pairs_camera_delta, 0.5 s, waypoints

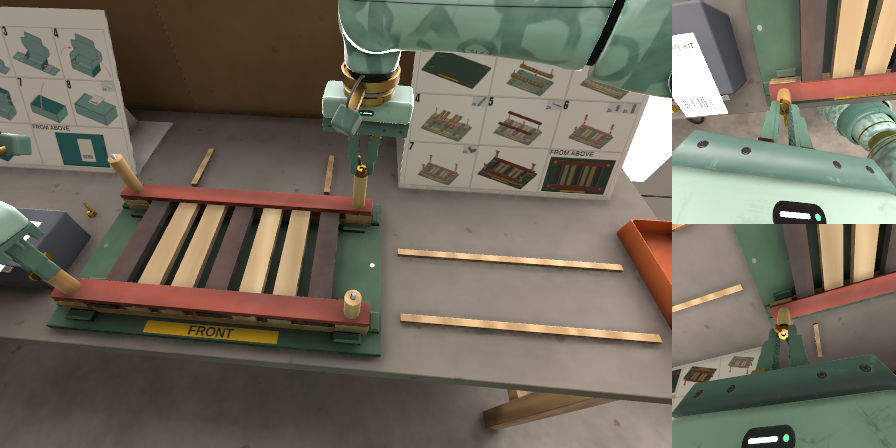R 40 -92 488, 0 60 80, -99 -11 8, 13. L -386 55 411, -1 62 78, 91 33 -25, 13. Base. Head 5 52. Camera 1295, 0 -62 -79

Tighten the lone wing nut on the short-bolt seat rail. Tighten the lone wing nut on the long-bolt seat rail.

R: position x=+0 y=+1 z=+0 rotation rx=-0.1 ry=-11.5 rz=-14.7 grip=+33 | L: position x=+0 y=+0 z=-1 rotation rx=-0.2 ry=-11.1 rz=-14.3 grip=+33 | base forward=+0 left=+0 turn_left=+0.0
